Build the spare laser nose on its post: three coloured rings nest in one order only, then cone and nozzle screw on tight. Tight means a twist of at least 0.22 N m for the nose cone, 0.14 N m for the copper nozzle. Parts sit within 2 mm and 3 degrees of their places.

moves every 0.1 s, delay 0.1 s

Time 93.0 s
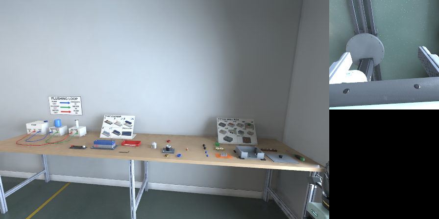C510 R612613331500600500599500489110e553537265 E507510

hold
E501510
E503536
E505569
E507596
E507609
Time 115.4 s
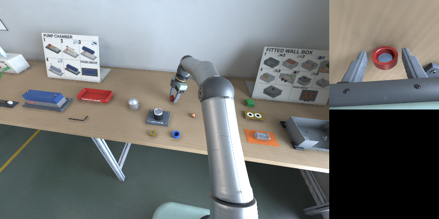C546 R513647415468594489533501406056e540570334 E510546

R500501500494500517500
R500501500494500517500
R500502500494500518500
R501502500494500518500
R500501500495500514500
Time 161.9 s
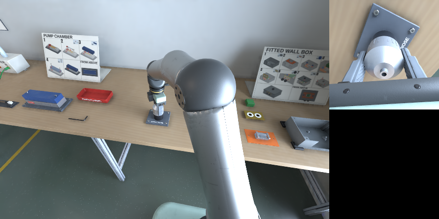C546 R492635379500600500526500404055e518540300 E510546

R500500501500554500500
R500500501500554500500
R500500501500552500500
R500500501500544500500
R500500501500534500515
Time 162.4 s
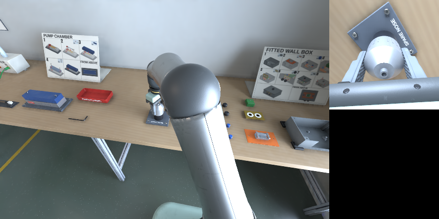C546 R492635379500600500432500426055e512541298 E510546

R500500500500519500510
R500500500500506500500
hold
R500500500500498500500
R500500500500487500500
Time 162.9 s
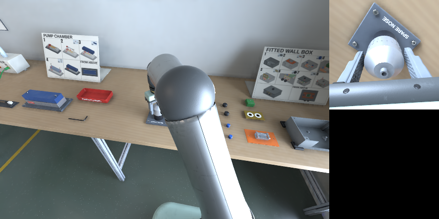C546 R492635379500600500417500445065e510541297 E510546

R500500500500474500500
R501500500500462500500
R500500500500453500500
R500500500500451500500
R500499500500451500500
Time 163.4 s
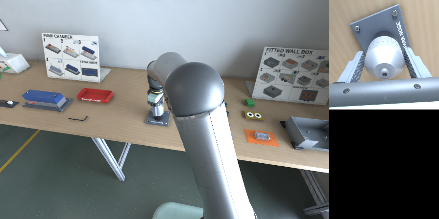C546 R492635379500600500468500405065e513540299 E510546

R500500500500450500500
R500500500500450500500
R500500500500450500500
R500500500500450500500
R500500500500450500500
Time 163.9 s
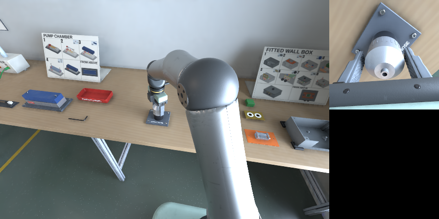C546 R492635379500600500559500419065e519540301 E510546

R500500500500451500500
R500500500500451500500
R500500500500450500500
R500500500500450500500
R500500500500451499500
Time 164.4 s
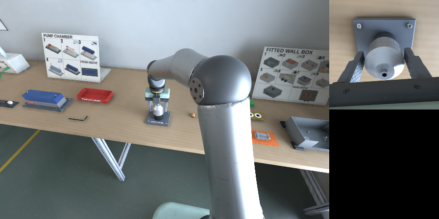C546 R492635379500600500600500503065e525540303 E510546

R500500500500451499500
R500500500500450500500
R500501500500450500500
R500501500500450500500
R500500500499451500500
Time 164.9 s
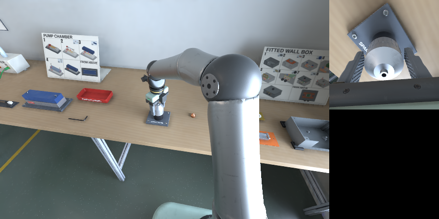C546 R492635379500600500555500584065e531540305 E510546

R500499500500452500500
R500500500500458500500
R500500500500468500500
R500500500500483500500
hold
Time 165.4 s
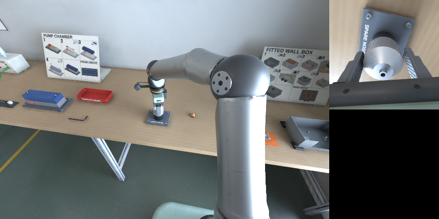C546 R492635379500600500482500598065e536541308 E510546

hold
R500500501500500500460
R500500500500500500460
R500501500500500500460
R500500501500500500490
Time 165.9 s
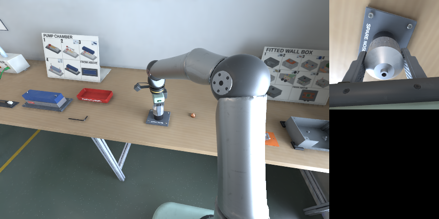C546 R492635379500600500481500598055e536541308 E510546

R500500501500500500490
R500500501500501500490
hold
R500500501500500500500
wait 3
R500501501500514500500
R500501501500529500500
R500501501500541500500
R500501501500549500500
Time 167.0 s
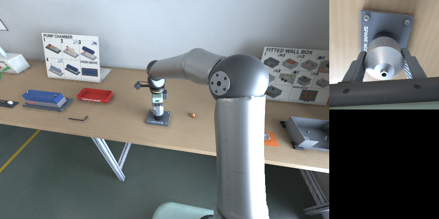C546 R492635379500600500502500600055e535541308 E510546

R500501501500552500500
R500501501500553500500
R500501501500554500500
R500501501500554500500
R500501501500554500500
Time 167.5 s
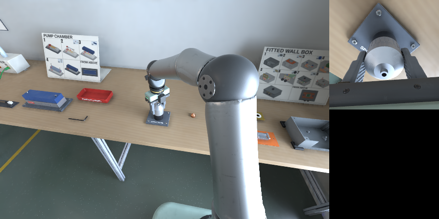C546 R492635379500600500584500554055e529540305 E510546

R500501501500554500500
R500501501500554500500
R500501501500553500500
R499501501500553500500
R499501501500554500500
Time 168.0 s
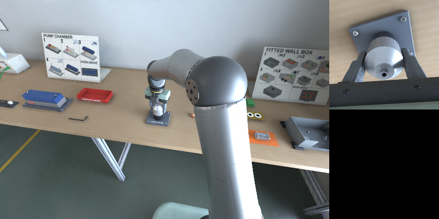C546 R492635379500600500590500457055e523540302 E510546

R499501501500554500500
R499501501500553500500
R500501501500547499500
R500500501500537499500
R500500501500522500500
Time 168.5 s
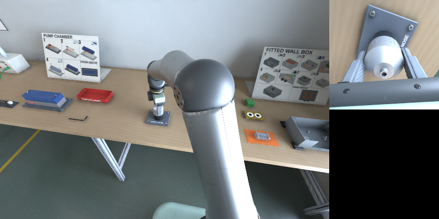C546 R492635379500600500519500402056e517540300 E510546

R500500501500508500500
hold
hold
R500500501500502500517
hold
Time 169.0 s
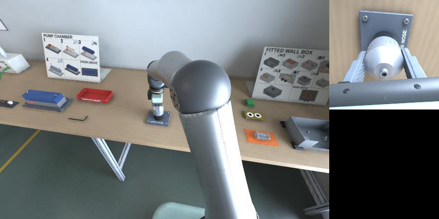C546 R492635379500600500501500400055e516540300 E510546

hold
hold
hold
hold
R507500500500492500500
R516499501500484500500
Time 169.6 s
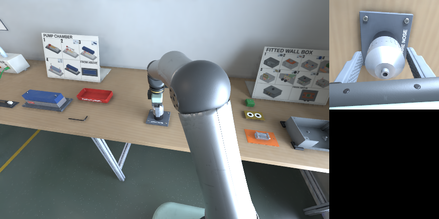C546 R492635379500600500499500400072e516540300 E510546

R525497502500482500500
R529497503500482500500
R533498503500482500500
R535498503500482500500
R536499503500483500500
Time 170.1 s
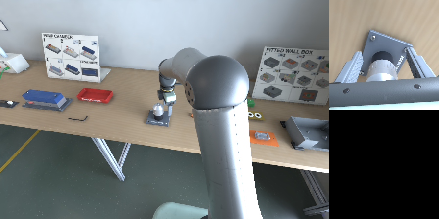C546 R506634380500600500532500405072e523538300 E510546

R536500503500483500472
R536501503500482500500
R535503503500482500500
R535506503500482499500
R534508502500482499500
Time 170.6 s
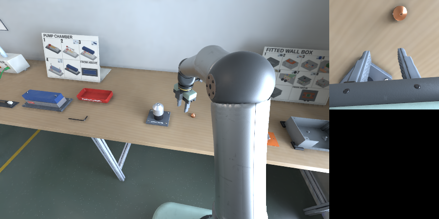C546 R526635382500600500562500421044e533537301 E510546

R528511502500482500500
R521514502500482500500
R513514501500482500500
R506511500500484500500
R502506500500490500500
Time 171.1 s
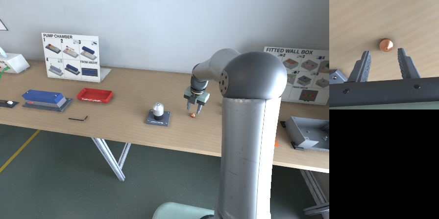C546 R539641383500600500585500448044e539538304 E510546

R500502500
R500500500
hold
R500501500
R500506500
R500511500
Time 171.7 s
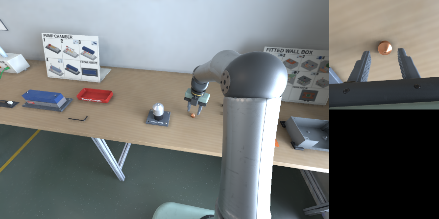C546 R540643383500600500590500456044e540539305 E510546

R500514500
R500515500
R500512500
R501507500
hold
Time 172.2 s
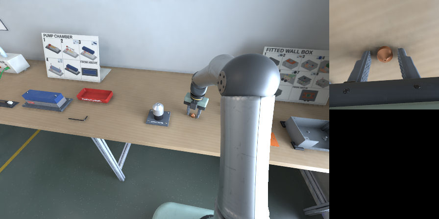C546 R540650383500600500590500456044e540541308 E510546

R500501500
hold
hold
R500500500500500500460
R500500500500500500460
R500500500500500500460
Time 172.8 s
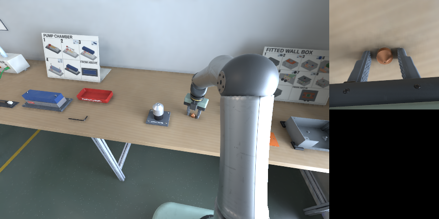C546 R540651383500600500590500456030e540541308 E510546

R500500500500500500490
R500499500500500500490
R500499500500500500490
hold
R500500500
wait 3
R495493500500492500500
R490484499500485499500
R482478498500482499500
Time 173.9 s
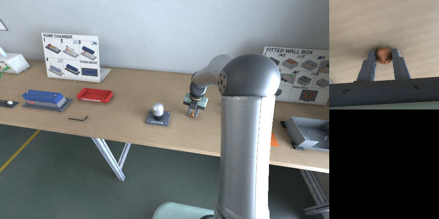C546 R539648383500600500593500463025e540541308 E510546

R475476498500482500500
R470474498500482500500
R468474497500482500500
R466475497500482500500
R466475498500482500500
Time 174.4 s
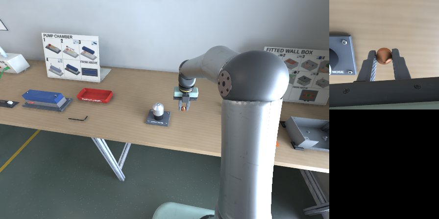C546 R524634382501600501600499497025e537537301 E510546

R465477498499482500500
R465478497500482500500
R464479497500482500500
R464481497500483500500
R466487498500483500500
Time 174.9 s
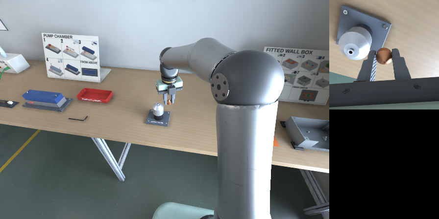C546 R504622380501600500595499532025e533535299 E510546

R471493498500482500500
R479500498500482500500
R489506499500483500500
R496506500500490501500
hold
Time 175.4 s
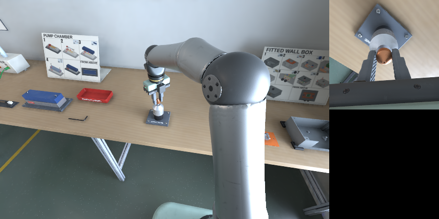C546 R492621379501600501580499561025e530537300 E510546

R500500500500500500500
hold
hold
R500502499
R500504499
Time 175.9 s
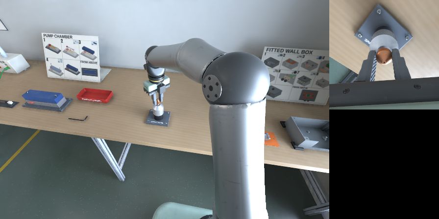C546 R492621379500600501579499561025e530537301 E510546

R500504500
R500504500
R500503500
hold
hold
R500502500500513500500
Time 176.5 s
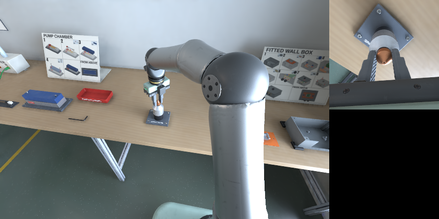C546 R492623379500600501579499561025e530537301 E510546

R500502500500527500500
R500502500500539500500
R500502500500547500500
R500502500500550500500
R499502500500551500500
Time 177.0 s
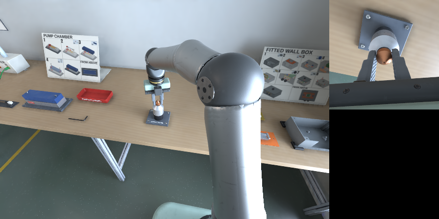C546 R492623379501600501599499510025e527537300 E510546

R499502500500552500500
R499502500500552500500
R499502500500552500500
R499502500500551500500
R499502500501551500500
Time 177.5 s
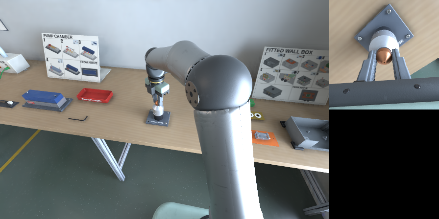C546 R492623379501600500564499423025e522537298 E510546

R499502500501551500500
R499502500500551501500
R499502501500552501500
R499502501500552500500
R499502501501550500500
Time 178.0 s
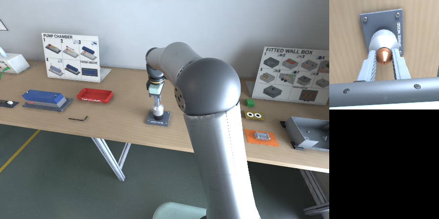C546 R492623379500600499472499404024e517538297 E510546

R499502501501542500500
R499502501500533500515
R499502501500519500510
hold
hold
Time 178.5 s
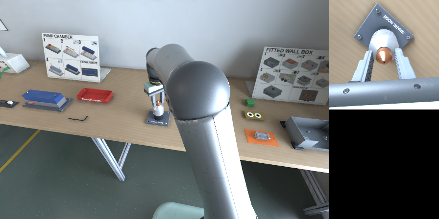C546 R492623379500600499417499444034e514538295 E510546

R500500500500498500500
R500500500500487500500
R501500500500473500500
R501500500500460500500
R500500500500452500500
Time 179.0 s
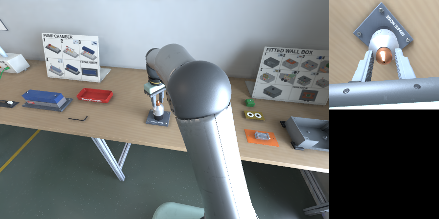C546 R492623379500600499431499428034e515538296 E510546

R500499500500449500500
R500499500500448500500
R500500500500447500500
R500500500500447500500
R500500500500448500500
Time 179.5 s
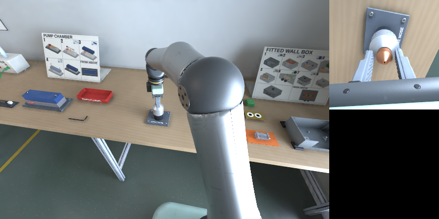C546 R492623379501600500521499402034e520537297 E510546

R500500500500448500500
R500500500500447500500
R500500500499448500500
R500500500499448500500
R500500501500448500500
